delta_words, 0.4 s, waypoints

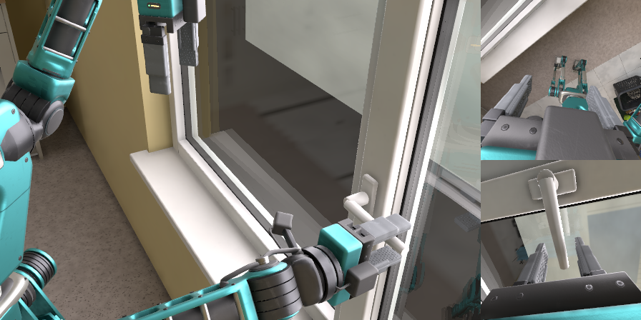R 209 484 543, 84 9 54, 8 -100 4, 47. L -96 301 704, 0 100 0, -29 0 -96, 94. Camera 1551, 0 54 84, 100 0 0

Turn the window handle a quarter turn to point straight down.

R right 3 away 3 tipaway 0 close 47 L right 0
